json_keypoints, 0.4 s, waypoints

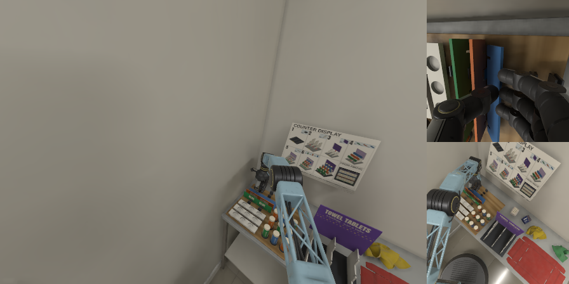R 926 -11 82, -18 12 -98, 79 -57 -21, 0, tips 0 -10 176, 30 8 176, 0 12 178, -30 8 176. Base. Camera 30 218 953, 88 14 -46, 16 -99 0
{"arm": {"points": [947.2, -24.6, 199.2, 917.7, -4.8, 84.1, 933.6, -16.2, 79.8], "thumb": [0.0, -10.4, 175.9], "index": [30.3, 8.3, 176.3], "middle": [0.0, 11.6, 177.7], "ring": [-30.3, 7.9, 175.8]}, "base": [0.0, 0.0, 0.000]}

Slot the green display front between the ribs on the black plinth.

{"arm": {"points": [949.0, -25.7, 199.8, 913.5, -1.7, 86.3, 941.9, -22.0, 78.7], "thumb": [0.0, -20.6, 175.9], "index": [30.3, 18.6, 177.4], "middle": [0.0, 18.7, 177.7], "ring": [-30.3, 19.2, 177.9]}, "base": [0.1, 0.0, -0.001]}
